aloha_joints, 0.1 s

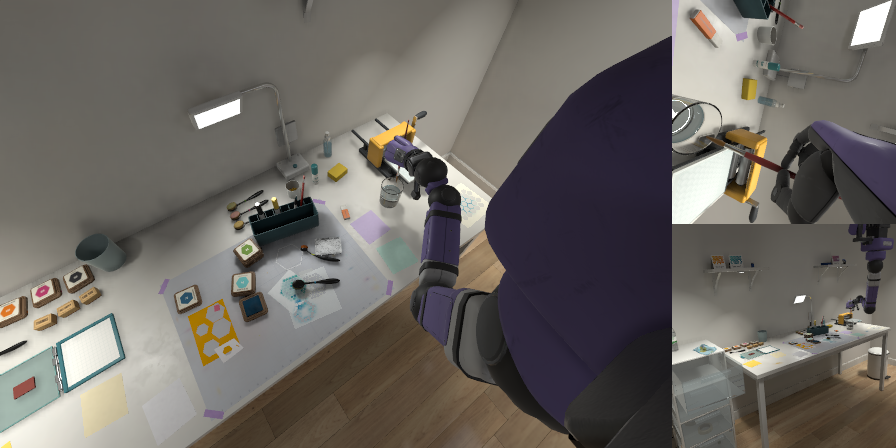R joints 135 15 89 -31 -38 -63, -379 -523 320, -75 -42 -52, 51 -86 -3, 0, tips 18 38 104, 20 54 104, 7 33 77, -8 30 69, -17 31 62. Torso joints 452. Base. Head -122 58. Camera 163 -58 976, -28 -45 -85, -85 53 0
[2.363, 0.264, 1.558, -0.541, -0.670, -1.107, 0.00, 0.018, 0.038, 0.104, 0.020, 0.054, 0.104, 0.007, 0.033, 0.077, -0.008, 0.030, 0.069, -0.017, 0.031, 0.062, 0.452, 0.000, 0.000, 0.000, -2.130, 1.011]

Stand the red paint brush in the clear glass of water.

[2.367, 0.262, 1.537, -0.541, -0.642, -1.107, 0.00, 0.018, 0.041, 0.102, 0.020, 0.052, 0.102, 0.007, 0.034, 0.078, -0.008, 0.030, 0.068, -0.017, 0.031, 0.063, 0.451, 0.000, 0.000, 0.000, -2.127, 1.011]
